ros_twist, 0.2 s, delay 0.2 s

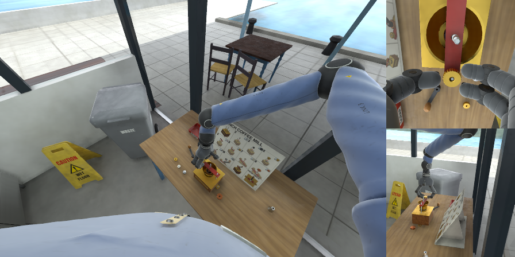R 522 73 170, 0 1 -100, -87 49 1, 27, tips 0 -25 158, 15 24 160, -15 24 160. Camera 131 20 956, 61 18 -77, 29 -96 0

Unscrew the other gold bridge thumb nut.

twist: {linear: {x: -0.002, y: -0.005, z: 0.002}, angular: {x: 0.00, y: 0.05, z: -1.83}}
gripper: {position: 0.026}
thumb: {thumb_x: 0.000, thumb_y: 0.000, thumb_z: 0.000}
index: {index_x: 0.000, index_y: 0.000, index_z: 0.000}
middle: {middle_x: 0.000, middle_y: 0.000, middle_z: 0.000}
